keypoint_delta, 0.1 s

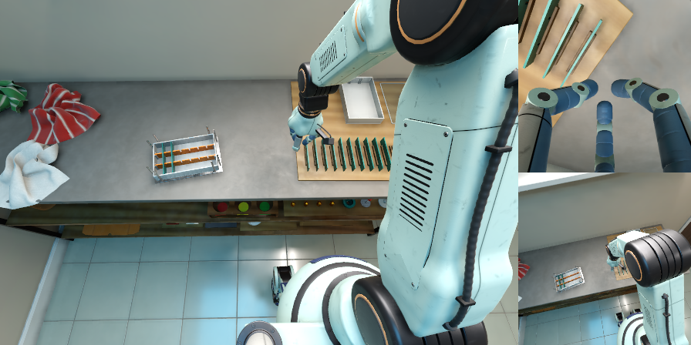R 127 625 406, -1 100 0, -100 -1 -9, 17, tips 0 -17 147, 14 8 147, -14 8 146. Base. Camera 739, 0 90 43, 100 0 0

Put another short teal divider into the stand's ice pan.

R551500501507500500498500500t500499499i500500500m500500500 B500500500
